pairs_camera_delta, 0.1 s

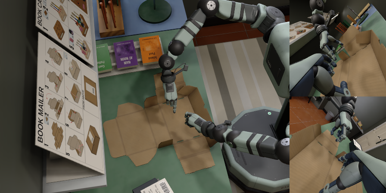R 128 27 1823, 8 55 83, 8 82 -56, 59, tips 13 -11 103, 13 85 105, 5 37 63, -9 33 55. L 205 120 1773, -23 29 93, 68 73 -5, 29, tips 13 -11 91, 13 -68 91, 5 -36 63, -8 -33 55. Base. Camera 1653, -7 -55 -83

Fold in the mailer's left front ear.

R: position x=+7 y=+38 z=+29 rotation rx=+1.6 ry=-0.6 rz=-0.3 grip=-1 thumb thumb_x=+0 thumb_y=+0 thumb_z=+0 index index_x=+0 index_y=+4 index_z=-1 middle middle_x=+0 middle_y=+0 middle_z=+0 ring ring_x=+0 ring_y=+0 ring_z=+1 | L: position x=+49 y=+9 z=+1 rotation rx=+3.1 ry=-6.9 rz=-3.5 thumb thumb_x=+0 thumb_y=+0 thumb_z=+0 index index_x=+0 index_y=+0 index_z=+0 middle middle_x=+0 middle_y=+0 middle_z=+0 ring ring_x=+0 ring_y=-1 ring_z=+0 | base forward=+0 left=+0 turn_left=+0.0
